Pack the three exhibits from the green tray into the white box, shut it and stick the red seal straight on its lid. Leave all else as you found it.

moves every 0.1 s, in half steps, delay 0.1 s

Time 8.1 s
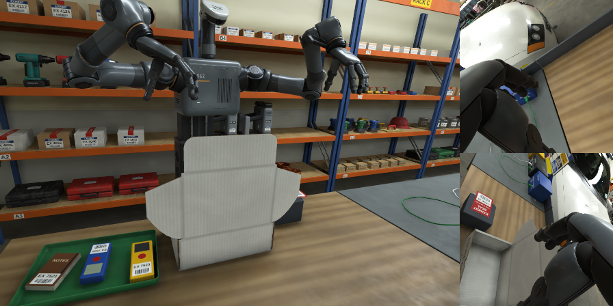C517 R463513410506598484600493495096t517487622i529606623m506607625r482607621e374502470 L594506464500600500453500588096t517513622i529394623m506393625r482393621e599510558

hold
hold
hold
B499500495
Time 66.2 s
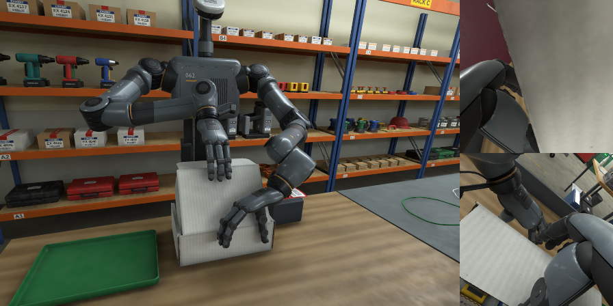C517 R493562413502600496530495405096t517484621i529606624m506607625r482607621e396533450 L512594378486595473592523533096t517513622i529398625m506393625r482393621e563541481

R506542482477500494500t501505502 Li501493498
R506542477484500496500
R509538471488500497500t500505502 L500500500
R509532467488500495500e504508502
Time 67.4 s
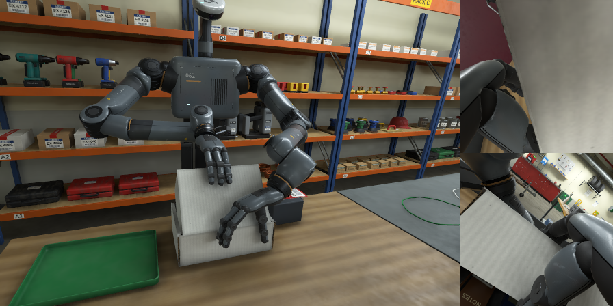C517 R494567412511593466528464411096t517490623i529606624m506607625r482606621e391540456 L512594378486595473592523533096t517512622i529396624m506393625r482393621e563541481

R493432525512500503500t500496499i499488500m500489500r501489500e506478482 Li500495498
R497438514520500506500i499489500m500488500r501489500e516476477 Lt500501500
R500444502523500508500t500501500i499494500m500493500r501494500 Li500501500
R503452492521500508500t500508502i500499500m500500499r500495500 Li500502501
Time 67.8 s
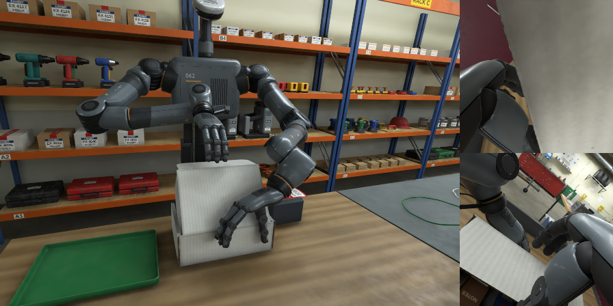C517 R492554418509596473529471409087t517488622i528591625m506593625r483593621e391535453 L512594378486595473592523532096t517513622i529391622m506393625r482393621e563541481

R503470494t500501501i500498500m500499500r500499500
Rt500505501i500496500m500495500r500496500
R500498500t500508500m500495500r500496500 Li500501501
R500500500t500511500m500496500
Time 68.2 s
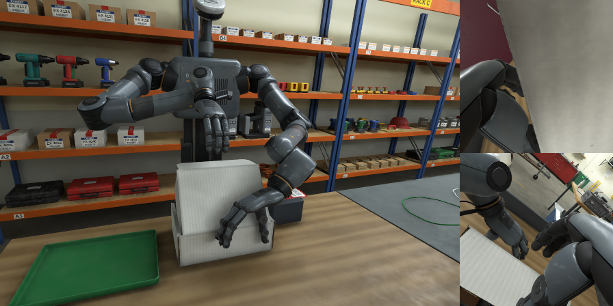C517 R492547417506598482530481407080t517492623i527587625m506589625r484589621e395532450 L512594378486595473592523533096t517513622i529393623m506393625r482393621e563541481

Rt500510500
Rt500507500
Rt500506501i500495500m500497500
Rt500500499i500499500m500499500
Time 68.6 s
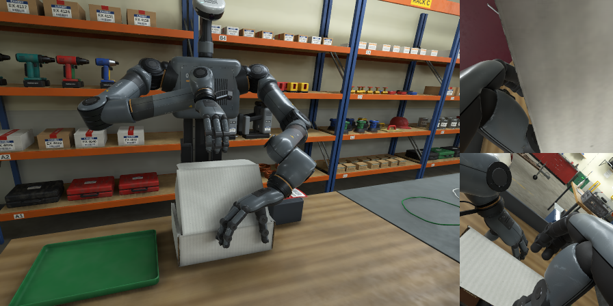C517 R492547417506598481530481407064t517504624i527585625m506586625r484585621e395532450 L512594378486595473592523533096t517513622i529394623m506393625r482393621e563541481

R501508494506500501500t500499500
R506524482516500504500t500507500i500498500m500498500
R511538473523500506500t500503500i500502500m500501500
R511544467523500508500
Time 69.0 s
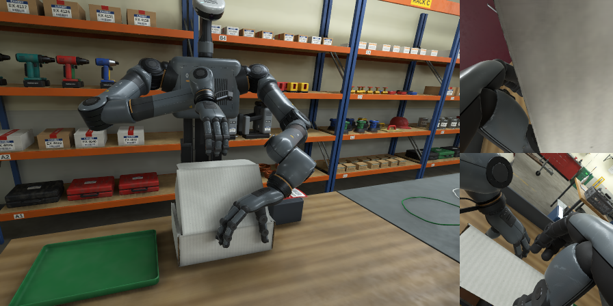C517 R493550416504599487530486406061t517506624i527583625m506584625r484585621e396533449 L512594378486595473592523532096t517513622i529394623m506393625r482393621e563541481

R509544473 Lt501499500
R503542486490500497500
R498540496475500491500
R498540500473500491500e474518522 Lt500501500
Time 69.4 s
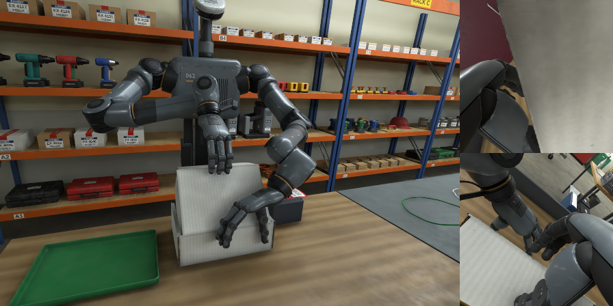C517 R495559410502600494530494405060t517508624i527585625m506585625r484585621e398534450 L512594378486595473592523533096t517512622i529394623m506393625r482393621e563541481

R500542500477500494500
R500546498482500494500t499501500 Lt500501500
R498546500488500495500
R498544502488500497500
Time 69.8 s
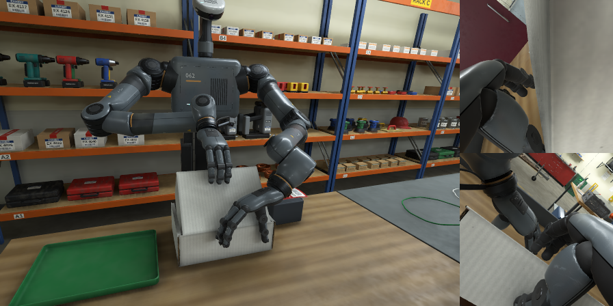C517 R495567410507597478530477407061t517507624i527585625m506585625r484585621e394539454 L512594378486595473592523532096t517514622i529394623m506393625r482393621e563541481

R498544502486500497500t500502500
R498542504482500494500t500503500 Lt500499500
R495542510480500494500
R495540514479500494500t500504500e488518523
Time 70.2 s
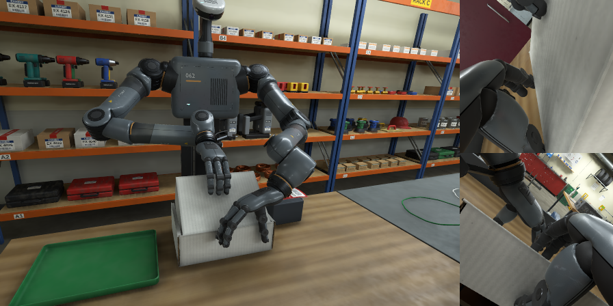C517 R495576410510594469529467410062t516506623i527585625m506585624r484585621e393543458 L512594378486595473592523532096t517513622i529394623m506393625r482393621e563541481

R495532512482500494500i500499500
R497518506i500499500r500499500
Rt501506500i500496500m500498500r500495500
Rt501508500i500495500m500497500 Li500501500
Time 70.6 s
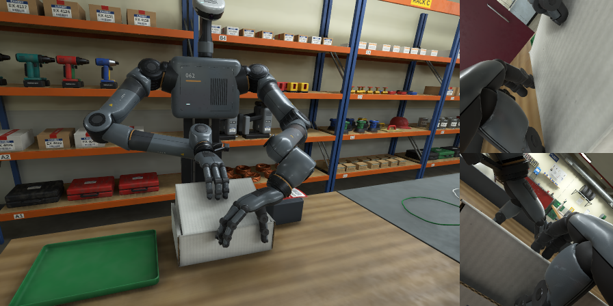C517 R494581412514590458527456414064t516506623i527587625m506587624r484585621e391546462 L512594378486595473592523532096t517512622i529394623m506393625r482393621e563541481

Rr500499500 Lt501500500
Rm500497500
R495506506504500502500 L500492498t501499500i500501500
R492510517508500503500 L503474492i500503501
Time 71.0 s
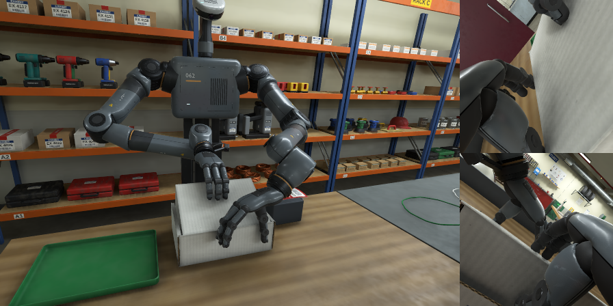C517 R494581412514590458527456415062t517507623i527586625m506586624r484584621e391546462 L512594378486595473592523532096t517512622i529395623m506393625r482393621e563541481

R489518525514500503500 L507458491i500501501
R490526523516500504500t500504500 L514448497t500501500i500498500
R492532515512500503500t500502500i500498500m500497500 L523438508
R497532510506500503500t500496500i500501500m500498500r500501500 L534430517t500502500
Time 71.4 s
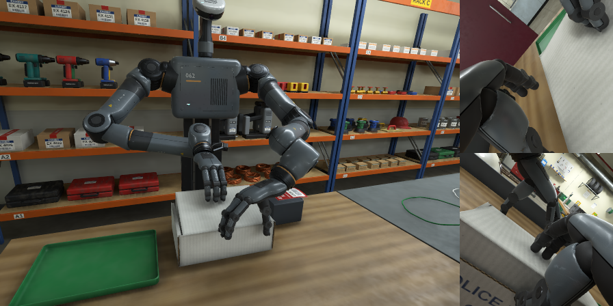C517 R492585416512593465528463411056t517513623i527584625m506586625r484584621e389547463 L514586377486595473592523533096t517511622i529395624m506393625r482393621e565538481

R499530506 L538432520
R500524504t500496500e502502500 L530446517
R500516502 L519464510
R500514500m500496500 L510486503
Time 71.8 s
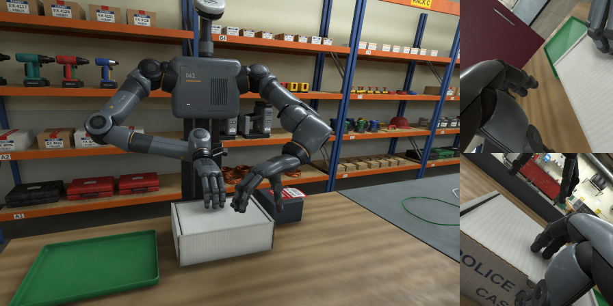C517 R492590418511594466529465411061t517509623i527585625m506588624r484585621e390548464 L521572381486595473592523533096t517514622i529394623m506393625r482393621e572535485

Ri500499500m500495500 L502498498
Rm500494500
Ri500498500m500493501
hold
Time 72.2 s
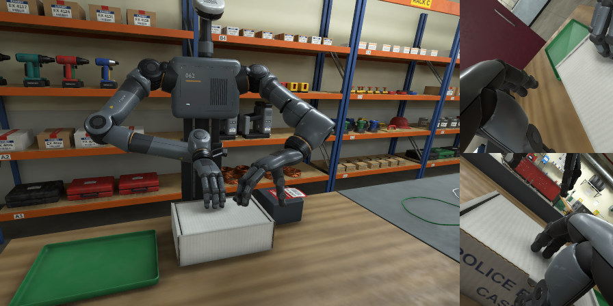C517 R492590418511593465528464411062t517509623i527585624m506588624r484585621e390548464 L522570382486595473592523532096t517513622i529394623m506393625r482393621e573534485

Rm500492501
L502502496
Rm500492500
Rm500491500
hold
Rm500491500
R498512500i500499501m500490500 L502502500
R494496495516500504500 L513496513502498496500
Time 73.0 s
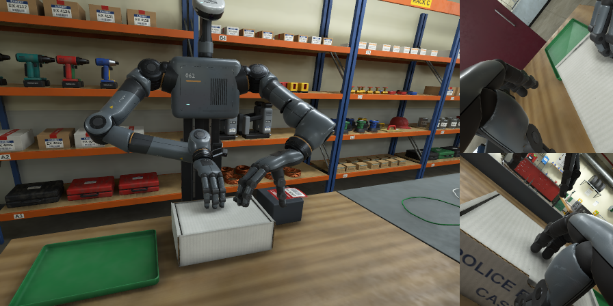C517 R492590418511593465528464411061t517509623i527585624m506587624r484585621e390548464 L522570381486595473592523532096t517513622i529394623m506393625r482393621e573534485

R487478491527500509500m500489500 L527490531503498494500
R474464483537494516500i500500499 L538486544505496492500e542488538
R464452478544486520500i500501499m500499500 L541482552505496492500e546484543
R458450478542476524500m500506500 L541480556505496492500e544484547
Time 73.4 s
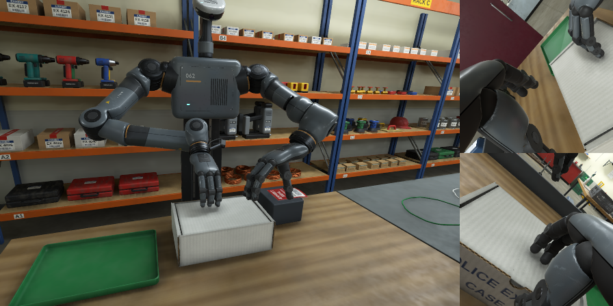C517 R488585416504599485534485407055t517508623i527584625m506577624r484585621e388543461 L528567389491596475592518535096t517513622i529394623m506393625r482393621e579533490

R458456478538466526500i500501500m500508500 L541482556507494493500e540484546
R458464480530460523500 L539484550507496493500
R473480487517474512500 L523490530
R490494497506490503500
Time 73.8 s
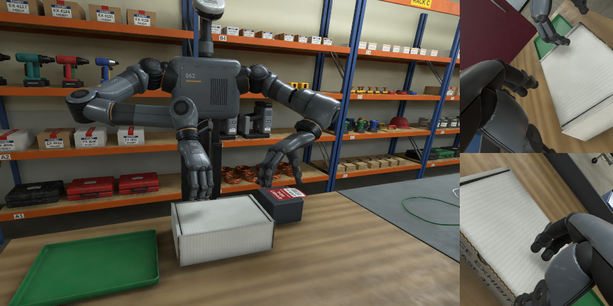C517 R478576412487599508555514418060t517508623i527585625m506584624r484585621e384528454 L537564400497597478592512539096t517513622i529394623m506393625r482393621e588530500

L500500500
R500500500
R500500500 L500500500
Rt500499500i500502500m500497499
Rt500493501i501508501m500481492r501491499
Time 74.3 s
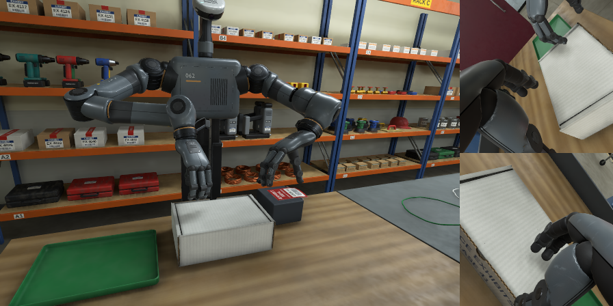C517 R478576412486599509557515419060t517508623i527585625m506585624r484585621e383526454 L537564400497598478592512538096t517513622i529394623m506393625r482393621e588529501

Rt500486500i501514501m500465475r502471485
Rt500483499i501514500m500464459r503458462
Rt500486498i501512498m500477463r502466449
Rt500491498r501483464
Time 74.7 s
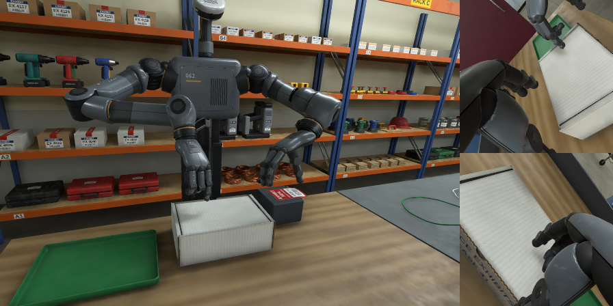C517 R477576412486599509557515419062t517496624i528598626m506552601r486556607e383526454 L537563400497598478592512538096t517513622i529394623m506393625r482393621e588529501

Rm500497492
Rm500500495r500500494
Rm500500496
Rr500501496 B499500504
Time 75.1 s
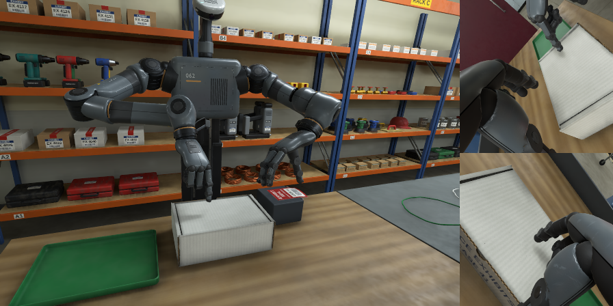C517 R478576412486599509557515419070t517488622i529605624m506543578r487539570e383526454 L537563400497598478592512538096t517513622i529394623m506393625r482393621e588529501

B498500512
B496500525
B494500537
R504498502 L506498505 B492500548
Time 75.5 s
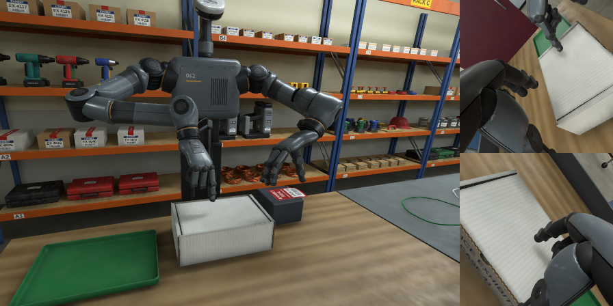C517 R481577413486599508559515421070t517487622i529605624m506543576r487540567e385526452 L541564403497598478590511541096t517513622i529394623m506393625r482393621e590529506

B490499556
R504498502 B488499564
R502500502500498500500 L500500502 B488499569
R500500502 L500500502 B487499574
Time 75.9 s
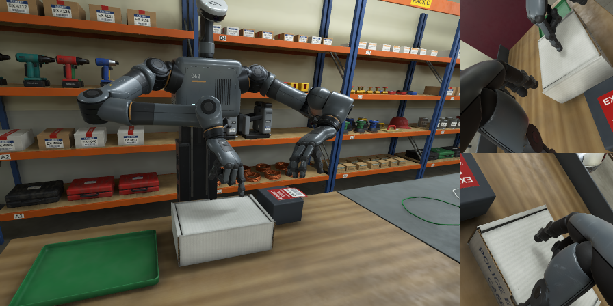C517 R501576420485599506571515431070t517487622i529605624m506543576r487540566e400526443 L562563421501598478583512555096t517513622i529394623m506393625r482393621e593529529

B486499578
B486499580
B486499579
B486499577
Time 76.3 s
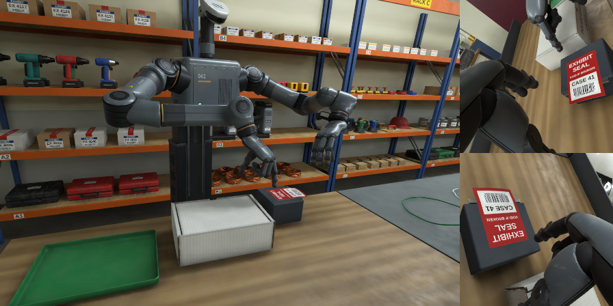C517 R526577436484599503585515450070t517487622i529605624m506543576r487540566e423526435 L585564450506598479568512573096t517513622i529394623m506393625r482393621e591529563

B487499574
B488499568
B489499561
B491499552
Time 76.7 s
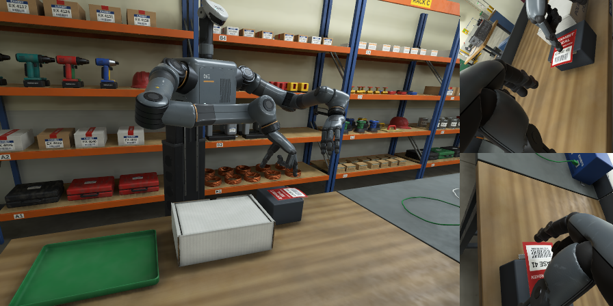C517 R547576457484599499594515470070t517487622i529605624m506543576r487540566e446526432 L601563484510598481550512586096t517513622i529394623m506393625r482393621e581529595

B492499543
R498500498 L498500496 B494499533
B496500522
R498500496 B499500510
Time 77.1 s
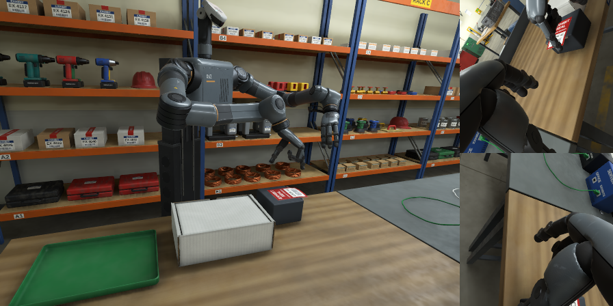C517 R557576471484599496597515483070t517487622i529605624m506543576r487540566e460526433 L607564505513598482538512592096t517513622i529394623m506393625r482393621e572529613

R498502496500502500500 L500500496
hold
hold
hold
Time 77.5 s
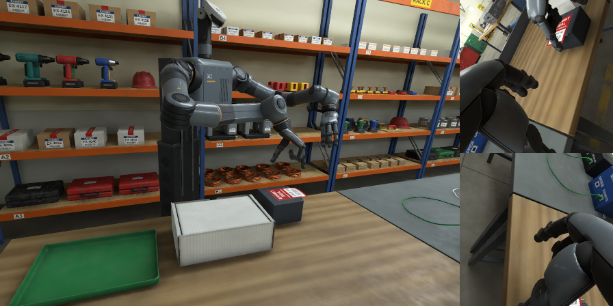C517 R558577473484599496598515484070t517487622i529605624m506543576r487540566e462526434 L607564507513598483536512592096t517513622i529394623m506393625r482393621e571529614

R500498502
hold
hold
hold
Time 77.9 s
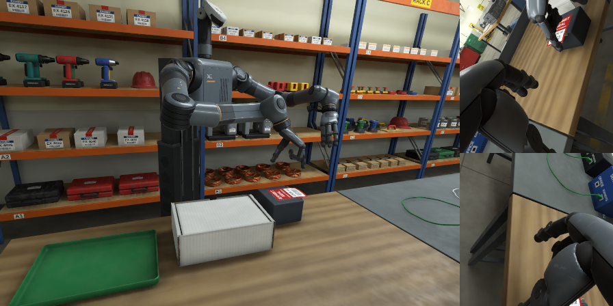C517 R558576473484599496598515484070t517487622i529605624m506543576r487540566e462526434 L607563507513598482536512592096t517513622i529394623m506393625r482393621e571529614

hold
hold
hold
hold
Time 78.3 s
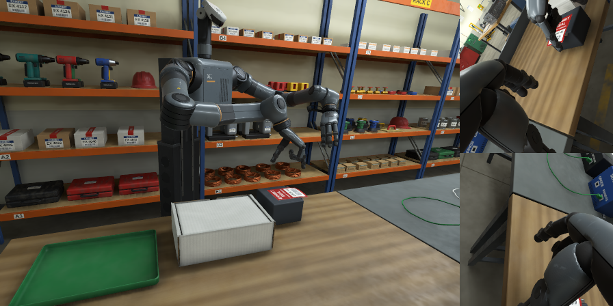C517 R558576473484599496598515484070t517487622i529605624m506543576r487540566e462526434 L607563507513598483536512592096t517513622i529394623m506393625r482393621e571529614

hold
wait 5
R510502481497500506500t500510502i499492502
R522506460492502515500t500516502i499486502
R531512451485502531500t500517501i499485501
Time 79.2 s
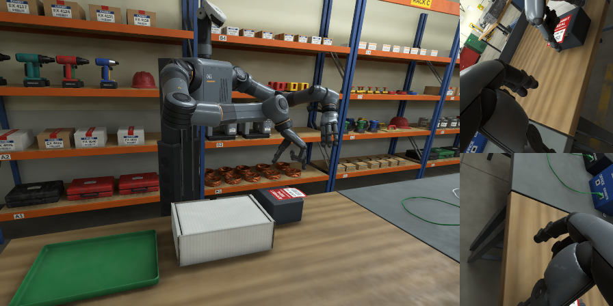C517 R559577470481598495597518484064t517492623i529601625m506543576r487540566e463526434 L607563507513598483536512592096t517513622i529394623m506393625r482393621e571529614

R535516451480502544500t500512500i499489500
R539516454479504552500t500510500i499491500
R539516454478504556500t500512500i499490500
R537514449481502552500t500515500i499490500
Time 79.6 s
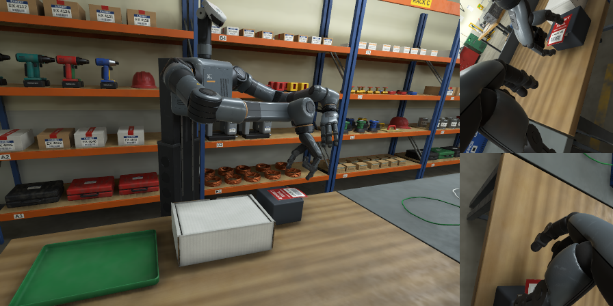C517 R566580459450585482586546477040t517508624i527586625m506543575r487540566e481522439 L607564507513598483536512593096t517513622i529394623m506393625r482393621e571529614

R538516445483502547500t500511500i499490500e601476576
R527518452487500529500t500508500i499490500e571474557
R514520461493500511500t500499500i499495499m500500499e531484529
R503516474t500496500i500497500
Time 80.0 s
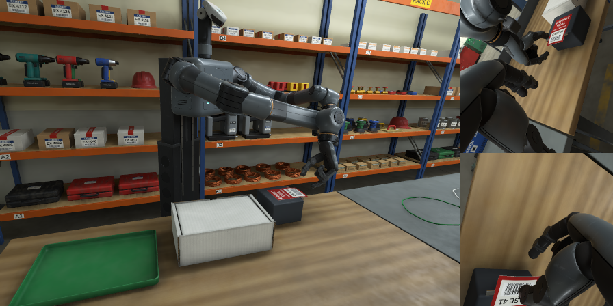C517 R572583448428564475569566470020t517521624i526573625m506543575r487540566e502517453 L608564508513598483536512593096t517513622i529394623m506393625r482393621e571529614

Rt500501500i500498500
Rt500506499i499493499
Rt500501500i500498500
Rt500502500
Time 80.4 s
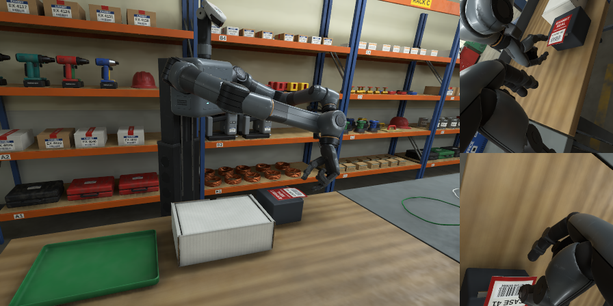C517 R572584445428564475569566470017t517522623i525568625m506543575r487540566e503517454 L607563507513598483536512592096t517513622i529394623m506393625r482393621e571529614

R490504497
R479508492t500501500
R473510489500502500500
R471512489
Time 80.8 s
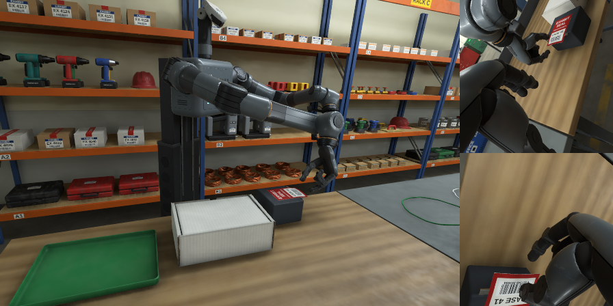C517 R569585445428564475569565470017t517523624i526570625m506543575r487540566e501517452 L607563507513598483536512592096t517513622i529394623m506393625r482393621e571529614

R475514491
R479514494
R482516494
R484516494
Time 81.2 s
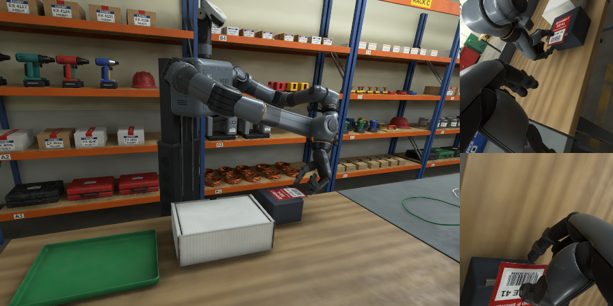C517 R564588443428564475569566469017t517523624i526570625m506543575r487540566e496518448 L607563507513598483536512592096t517513622i529394623m506393625r482393621e571529614

R488510497
hold
hold
R500500500t500502500i500497500
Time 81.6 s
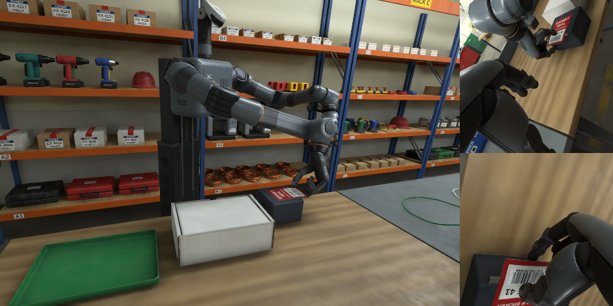C517 R562590442428564475569566469017t517523624i526570625m506543575r487540566e494519447 L607563507513598483536512592096t517513622i529394623m506393625r482393621e571529614

Rt500505500i500494500
hold
Rt500505500i500494500
Rt500504500i500494500
Rt500504500i500494500
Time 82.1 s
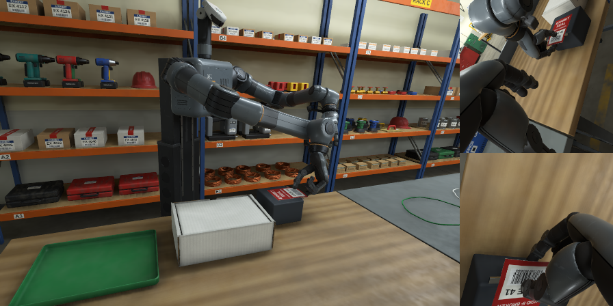C517 R562590442428564475569566469009t517528624i525563625m506543575r487540566e494519447 L607563507513598483536512592096t517513622i529394623m506393625r482393621e571529614

Rt500504500i500494500
Rt500504500i500493500
Rt500504500i500493500
Rt500505500i500494499
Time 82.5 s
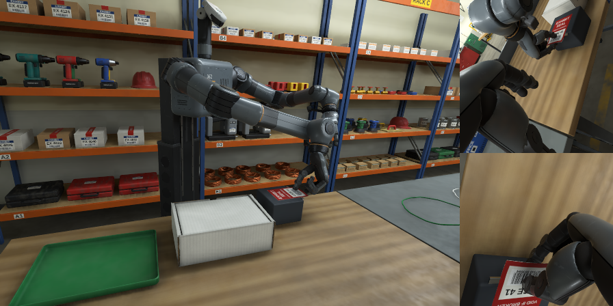C517 R562590442427564475569566469000t517533624i524556626m506543575r487540566e494519447 L607563507513598483536512592096t517513622i529394623m506393625r482393621e571529614

Rt500505500
Rt500505500
Rt500505500i500499500
Rt500503499i500497499
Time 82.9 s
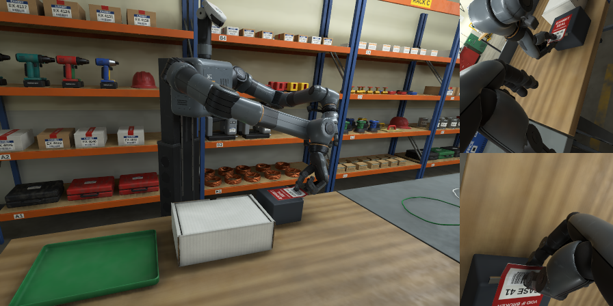C517 R562590442428564475569566469000t517537624i524551625m506543575r487540566e494519447 L607563507513598483536512592096t517513622i529394623m506393625r482393621e571529614

Rt500504498i499494498m500500497r500500497
Rt501504498
R494488497t501505498m500500497r500500497
R488472495m500500497r500500497
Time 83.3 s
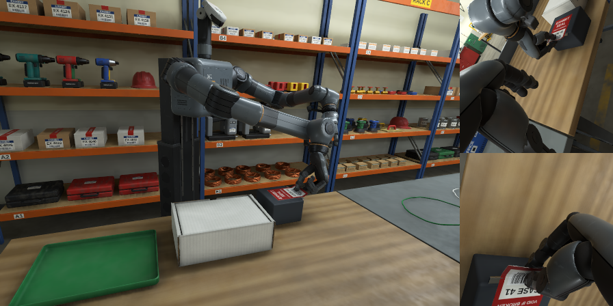C517 R562590442427564475569566469000t516538623i524549624m506543572r487540564e494519447 L607563507513598483536512592096t517513622i529394623m506393625r482393621e571529614

R482460494m500500497r500500497
R479458492t501506499i499495498m500500497
R481458492t501506498i499493497m500500497r500501498
R482456494t501507498i499492497m500500497r500501498
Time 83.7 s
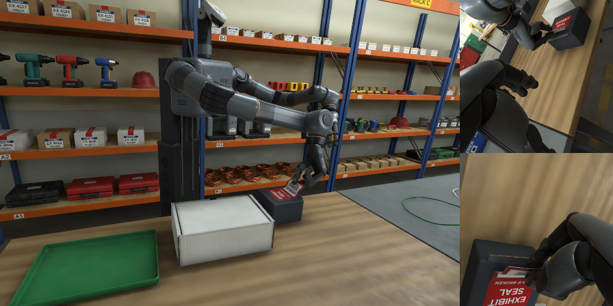C517 R558582441428565475569565469000t516539623i524550624m506543569r487540561e490516443 L607563507513598483536512592096t517513622i529394623m506393625r482393621e571529614

R482458494t502508498i499491497m500500497r500501498
R482458494t502505499i500494498r500501498e483476484
R482456494t502504499i500495498m500501499e481472484
R484454494i500496499m500501501r500500501
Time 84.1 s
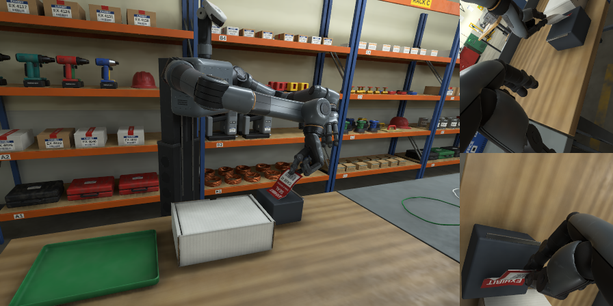C517 R554573439428564475569565469000t516538623i524548624m506544565r487542558e486512439 L607563507513598483536512592096t517513622i529394623m506393625r482393621e571529614

R488448497i500497499
R490442497
R494446497
R496456498
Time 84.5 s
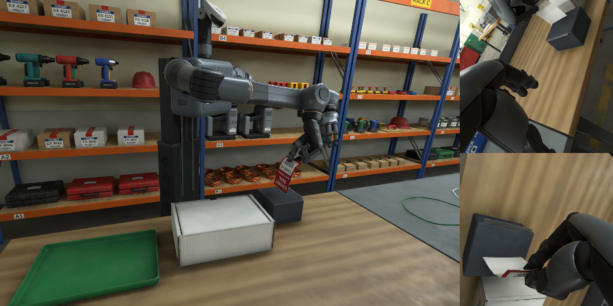C517 R552562439428565475569565469000t516538623i524549624m506545566r487542560e483507436 L607563507513598483536512592096t517513622i529394623m506393625r482393621e571529614

R496472500
hold
hold
hold
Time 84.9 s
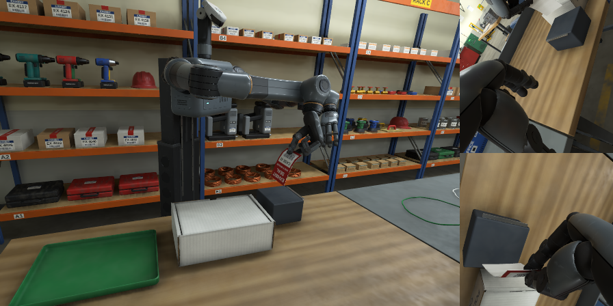C517 R551557438428564475569566469000t516538623i524549624m506545567r487542560e482504436 L607563507513598483536512592096t517513622i529394623m506393625r482393621e571529614

B500500498
B501500492
B503500481
L498500498 B505500469
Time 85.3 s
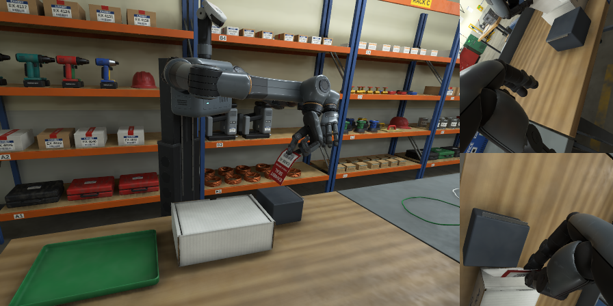C517 R550557438427564476568566468000t516538623i524549624m506545567r487542560e482504435 L607563506513598482537512592096t517513622i529394623m506393625r482393621e571529614

R499502494 L499500494 B507500458
B508500449
L498500496 B509499440
R496500500 B511499434
